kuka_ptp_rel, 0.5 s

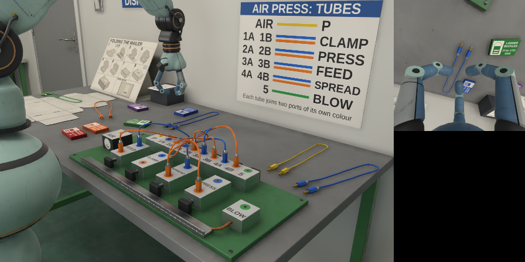R joints 6 37 88 2 45 -79, 562 -54 120, 6 0 -100, 30 95 2, 27, tips 0 -22 133, 19 11 133, -19 11 133. Torso joints 292. Base. Camera -382 -778 406, 78 52 -34, 55 -83 0

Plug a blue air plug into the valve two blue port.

PTP_REL {A1 -0.59, A2 8.39, A3 -4.14, A4 -1.00, A5 -1.20, A6 -5.81}
GRIP(27.0)
